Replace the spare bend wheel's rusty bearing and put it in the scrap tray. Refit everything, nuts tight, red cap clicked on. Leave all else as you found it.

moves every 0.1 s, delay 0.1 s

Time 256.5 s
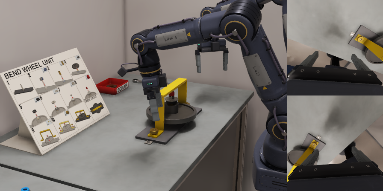C520 R572632697505598483595500531109e632549668 L511632577518598498512500599110e563553537

hold
hold
R500500500500500500500
hold
hold
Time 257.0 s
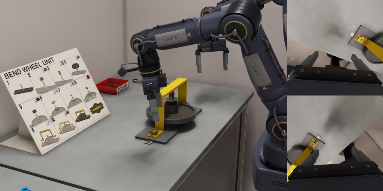C520 R572632697505598483595500532109e632548668 L511632577518598498512500599110e563553537

R501499499
hold
hold
hold
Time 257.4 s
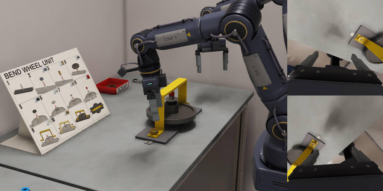C520 R571632697505598483595500532109e632548668 L511632577518598498512500599110e563553537

hold
hold
hold
hold
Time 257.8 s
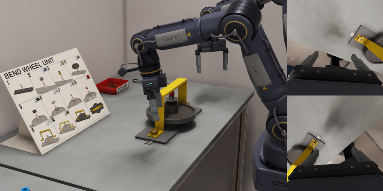C520 R571632697505598483595500532109e632548668 L511632577518598498512500599110e563553537

done
